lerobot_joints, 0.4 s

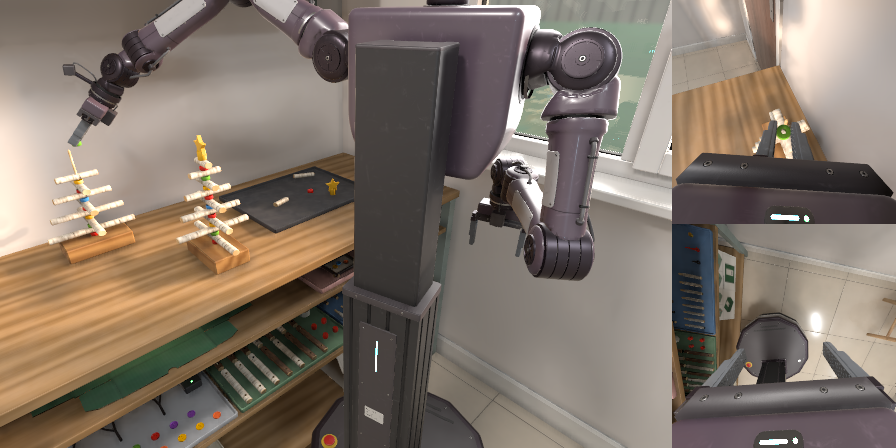R joints -21 8 -22 117 -7 -95 31, 307 -105 29, 0 0 -100, 0 -100 0, 110. L joints 0 123 -120 75 -1 17 39, -213 838 315, -50 44 -74, 67 75 0, 19. Torso joints 813. Base. Camera -739 -268 611, 75 48 -47, 53 -85 -1
{"right_j1.pos": -20.8, "right_j2.pos": 8.2, "right_j3.pos": -22.3, "right_j4.pos": 117.0, "right_j5.pos": -7.3, "right_j6.pos": -94.8, "right_j7.pos": 30.9, "right_grip.pos": 100, "left_j1.pos": 0.2, "left_j2.pos": 122.8, "left_j3.pos": -119.7, "left_j4.pos": 74.8, "left_j5.pos": -0.5, "left_j6.pos": 16.8, "left_j7.pos": 38.6, "left_grip.pos": 18, "t1.pos": 812.8, "forward.pos": 0.0, "left.pos": 0.0, "turn_left.pos": 0.0}

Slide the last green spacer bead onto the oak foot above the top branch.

{"right_j1.pos": -20.8, "right_j2.pos": 8.2, "right_j3.pos": -22.3, "right_j4.pos": 117.0, "right_j5.pos": -7.3, "right_j6.pos": -94.8, "right_j7.pos": 31.0, "right_grip.pos": 100, "left_j1.pos": 3.7, "left_j2.pos": 119.5, "left_j3.pos": -123.9, "left_j4.pos": 68.7, "left_j5.pos": 0.8, "left_j6.pos": 19.1, "left_j7.pos": 39.3, "left_grip.pos": 0, "t1.pos": 812.8, "forward.pos": 0.0, "left.pos": 0.0, "turn_left.pos": 0.0}
